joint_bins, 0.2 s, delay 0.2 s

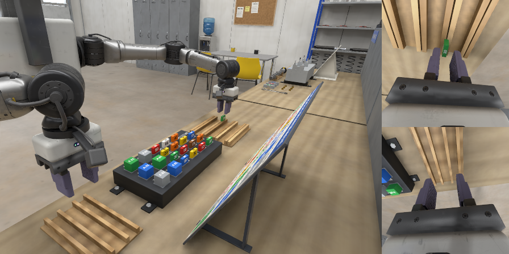R joints 86 38 -81 93 87 -97 55, 564 -197 134, 0 0 -100, 0 -100 0, 40. L joints 84 66 -89 84 88 -85 -72, 535 496 70, 0 0 -100, -100 0 0, 22. Torso joints 281. Base. Camera 928 -386 409, -49 77 -41, 84 55 3

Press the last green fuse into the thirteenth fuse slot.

128 128 128 128 128 128 128 108 122 127 127 126 126 135 127 59 128 128 128 128
